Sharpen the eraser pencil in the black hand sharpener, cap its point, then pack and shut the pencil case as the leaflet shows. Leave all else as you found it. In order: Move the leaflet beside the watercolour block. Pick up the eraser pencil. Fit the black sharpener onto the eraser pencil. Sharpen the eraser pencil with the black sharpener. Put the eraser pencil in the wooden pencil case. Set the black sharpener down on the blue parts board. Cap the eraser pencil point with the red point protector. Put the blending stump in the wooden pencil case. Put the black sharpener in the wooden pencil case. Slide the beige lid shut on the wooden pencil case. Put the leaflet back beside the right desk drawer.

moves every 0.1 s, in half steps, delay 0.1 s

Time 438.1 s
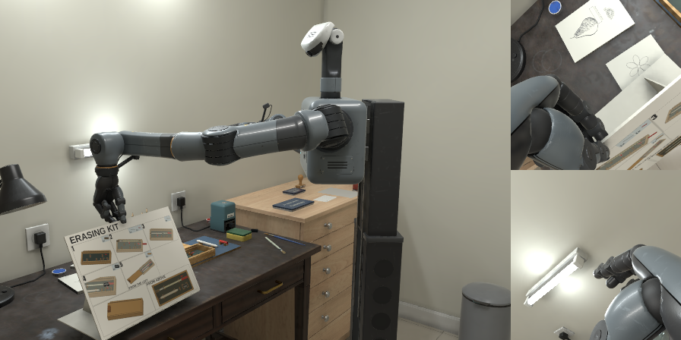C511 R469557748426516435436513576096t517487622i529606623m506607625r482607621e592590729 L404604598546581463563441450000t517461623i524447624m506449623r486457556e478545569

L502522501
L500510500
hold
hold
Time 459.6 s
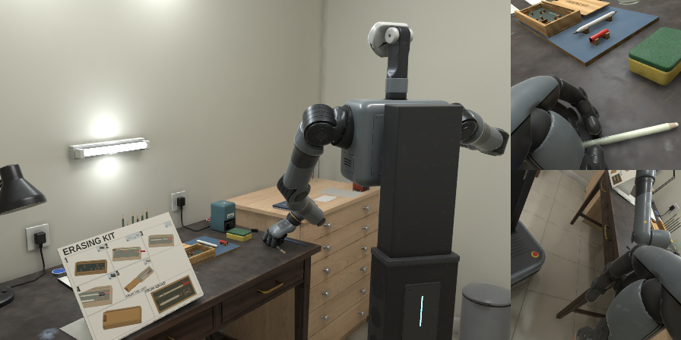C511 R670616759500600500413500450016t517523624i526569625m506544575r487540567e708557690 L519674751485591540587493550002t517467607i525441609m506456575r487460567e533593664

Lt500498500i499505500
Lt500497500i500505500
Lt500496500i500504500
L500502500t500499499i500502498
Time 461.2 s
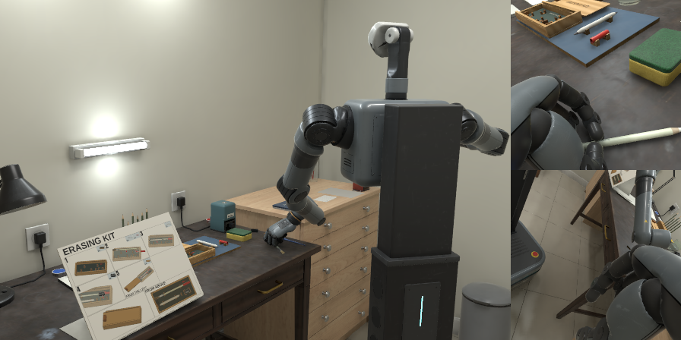C511 R670616759500600500413500450016t517523624i526569625m506544575r487540567e708557690 L519672751485591540586493550000t517464608i524448610m506456566r487459558e532594664

L504438500501506498500t502489494i499512491
L511428501503518495500t502487493i499513490m500499498r500499499
L518422505506532489500t503485491i499515488m500499500e434496461
L525416508506546488500t504483490i499517486e427488458
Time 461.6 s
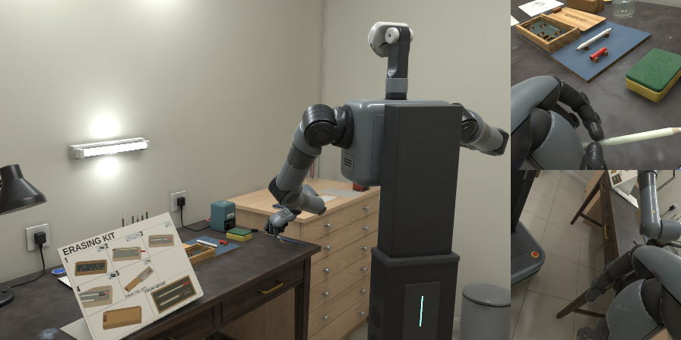C511 R670616759500600500413500450016t517523624i526569625m506544575r487540567e708557690 L521660751489590541589491544000t517464608i524448610m506456563r486458556e524594659

L531414509507554486500t504480488i499519484e429484459
L533414510508556484500t504478487i498521482r500500501e436478462
L533412510508556484500t504478486i498521481e441474467
L533414510508556484500e446470474
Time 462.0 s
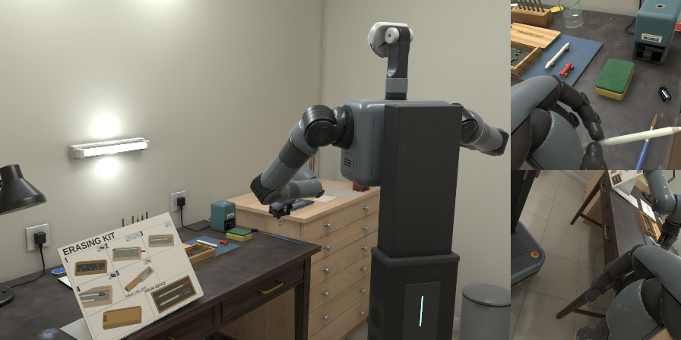C511 R670616759500600500413500450016t517523624i526569625m506544575r487540567e708557690 L528640753515587546598480507000t517464608i524448610m506455563r486457556e509591650

L532414512508556484500e450466479
L531412514508556484500e455462486
L531412514509556482500e460460490
L533412515509556482500e465460498
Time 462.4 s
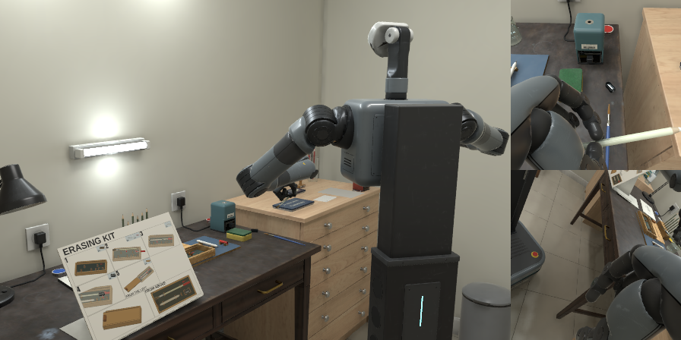C511 R670616759500600500413500450016t517523624i526569625m506544575r487540567e708557690 L536621755543582539589470465000t517464608i524447610m506455563r486457557e498583646

L532412517508556484500e471458508
L532412517508554484500e477458515
L534412518509554482500
L534414518509556482500
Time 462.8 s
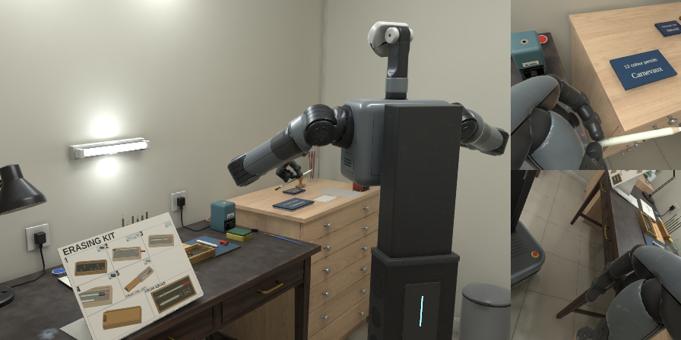C511 R670616759500600500413500450016t517523624i526569625m506544575r487540567e708557690 L544602757564573521563465430000t517464608i524447610m506455563r486457557e491574647

L529418517508552484500
L524434515506540488500
L518456509505528491500
L507478504t504481488i498519483
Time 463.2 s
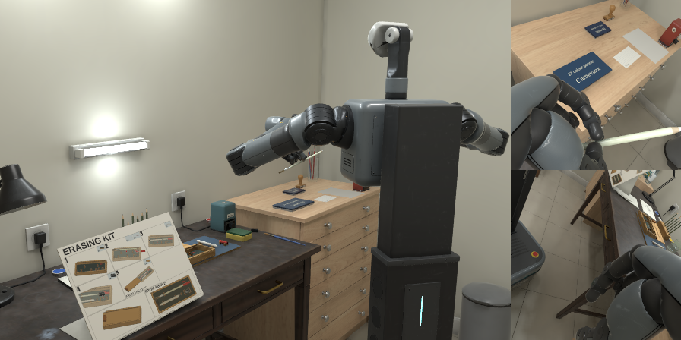C511 R670616759500600500413500450016t517523624i526569625m506544575r487540567e708557690 L551585760576565499529465411000t517464608i524447610m506455563r486457557e491568654

L502494501t503485492i499516487m500499499r500499499
Lt503489494i499512490
Lt502490495i499512491m500500499
Lm500501500
